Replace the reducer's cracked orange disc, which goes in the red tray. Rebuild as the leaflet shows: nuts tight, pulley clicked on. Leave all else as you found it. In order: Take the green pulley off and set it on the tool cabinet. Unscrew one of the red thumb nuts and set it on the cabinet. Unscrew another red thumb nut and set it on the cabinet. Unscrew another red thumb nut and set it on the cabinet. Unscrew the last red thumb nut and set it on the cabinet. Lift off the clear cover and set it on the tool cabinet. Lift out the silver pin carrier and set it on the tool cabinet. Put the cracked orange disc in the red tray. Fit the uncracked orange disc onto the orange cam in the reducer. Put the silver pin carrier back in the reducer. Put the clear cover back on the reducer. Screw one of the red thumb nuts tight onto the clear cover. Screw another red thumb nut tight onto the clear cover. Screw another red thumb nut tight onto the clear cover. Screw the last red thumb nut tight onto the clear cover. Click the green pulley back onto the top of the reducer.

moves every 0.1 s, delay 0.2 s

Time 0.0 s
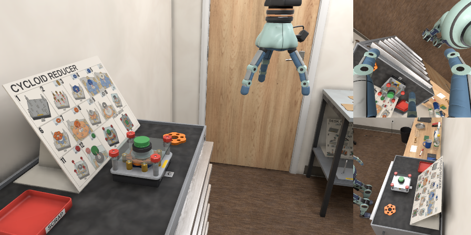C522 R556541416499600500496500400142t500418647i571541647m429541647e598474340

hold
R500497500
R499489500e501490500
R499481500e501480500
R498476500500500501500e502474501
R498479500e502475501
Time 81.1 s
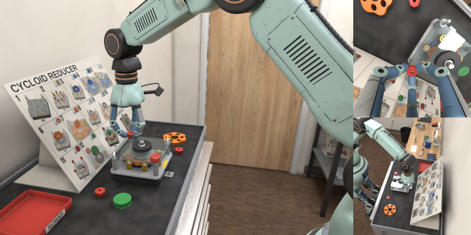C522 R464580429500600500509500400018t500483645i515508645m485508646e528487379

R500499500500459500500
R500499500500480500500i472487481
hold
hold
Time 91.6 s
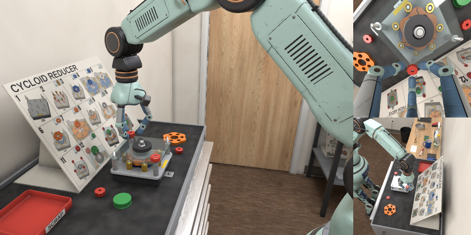C522 R464579429499600500401499512035t500475646i522513646m478513646e529486378

R500500500500553500500
R500500500500552500500
R500500500500552500500
R500500500500552500500
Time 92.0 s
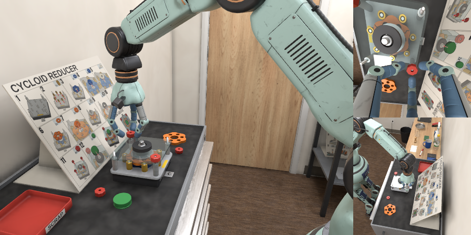C522 R464579429500600500439500579035t500475646i522513646m478513646e529486378

R500500500500551500500
R500500500500551500500
R500500500500552500500
R500500500501552500500
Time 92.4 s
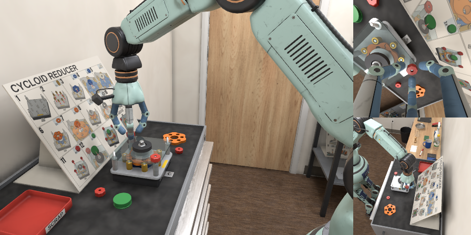C522 R464579429500600500501500600035t500475646i522513646m478513646e528486379

R500500500501552500500
R500500500500551500500
R500500500500552500500
R500500500500552500500
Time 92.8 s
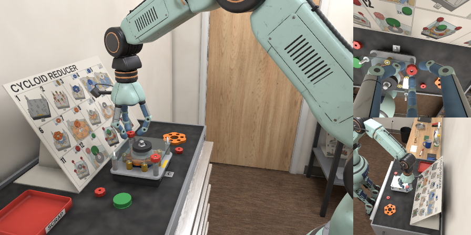C522 R464579429500600500578500563035t500475646i522513646m478513646e528486378

R500500500500551500500
R500500500500552500500
R500500500501549500500
R500500500501531500500
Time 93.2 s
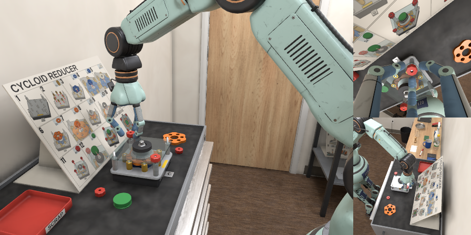C522 R464579429500600500600500500035t500475646i522513646m478513646e529486379

hold
hold
hold
hold
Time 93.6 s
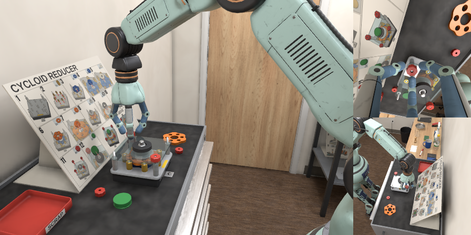C522 R464579429500600501593501464035t500475646i522513646m478513646e529486378

hold
hold
R500501500
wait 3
Rt500504500i496498500m504498500
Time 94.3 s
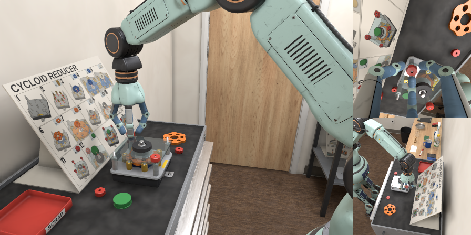C522 R464579429500600501593501464035t500475646i522512646m478513646e528486378

hold
Rt500504500
Rt500504500i496498500m504498500
Rt500504500i497498500m504498500
Rt500499500i500499500m500499500
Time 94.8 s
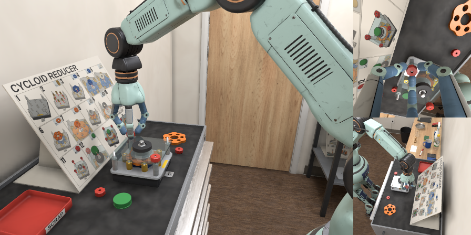C522 R464579429500600501593501464026t500480646i518510646m482511646e529486378

Rt500506497i491495496m509495496
Rt500516492i480488488m520488488
Rt500524486i471483478m529483478
Rt500523487i472484479m528483479
R500499500499488500500
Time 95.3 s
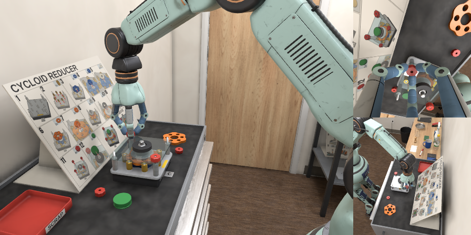C522 R464579429500600500593500464018t500483645i514509645m485509645e529486378

R500499500499467500500
R500499500499452500500i474483480m527484480
R500499500500446500500
R500499500500446500500
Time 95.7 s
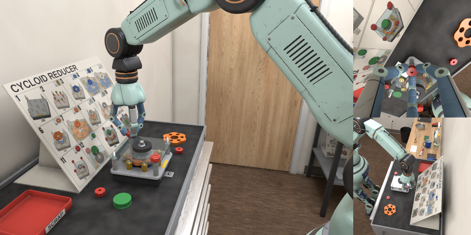C522 R464579429500600499599500516018t500483645i514509645m485509645e528487379

R501499499500447500500
R501499500499446500500
R501499500499445500500
R501499500500447500500
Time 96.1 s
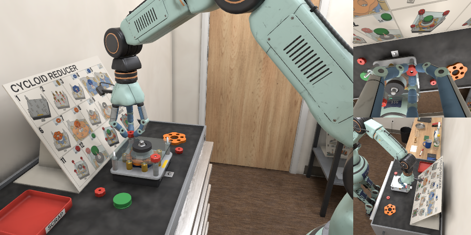C522 R464579429500600500565500576018t500483645i514509645m485509645e528487379

R501499500500447500500
R501499500499447500500
R501499500499446500500
R501499500499446500500
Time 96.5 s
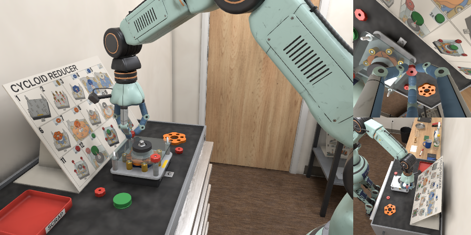C522 R464579429500600500490500599018t500483645i514509645m486509645e528487379

R501499500500447500500m526483481
R502499501500446501500
R502498501499447500500
R501498501499445500500
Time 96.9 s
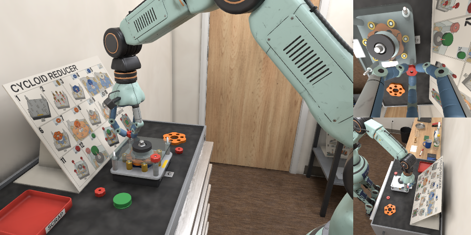C522 R464579429500600500415500553018t500483645i514509645m486509645e528486379

R501499501500446500500
R501499501500446501500
R501498501500446500500
R501498501500447500500i474482481
